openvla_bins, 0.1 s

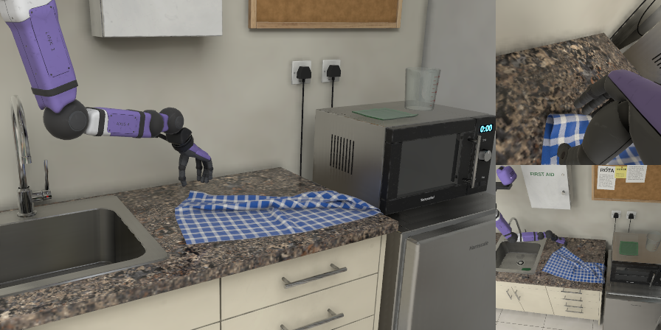R -174 46 1569, -8 95 29, 64 -17 75, 53, tips 15 14 122, 21 83 123, 4 82 123, -13 82 119, -28 84 106. Base. Camera 1451, 1 -96 -28

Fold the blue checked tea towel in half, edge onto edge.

129 129 128 128 141 133 146 128 128 128 128 127 129 128 128 128 128 128 128 128 128 128 128 128 128
